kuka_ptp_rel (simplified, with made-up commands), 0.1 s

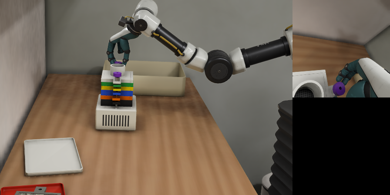R joints 65 16 64 -15 -95 34, 640 -446 208, 0 0 -100, 63 -78 0, 31, tips 15 24 124, 24 70 125, 6 71 125, -10 42 58, -22 41 53. Torso joints 297. Base. Camera 948 1263 623, -23 -93 -30, -97 22 5

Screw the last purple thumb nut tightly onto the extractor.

PTP_REL {A1 -0.47, A2 2.86, A3 1.47, A4 9.54, A5 0.45, A6 -9.79}
GRIP(31.7)
SET_ring({ring_x 0.1, ring_y -0.9, ring_z 3.9})
SET_little({little_x -0.9, little_y 0.4, little_z -1.0})
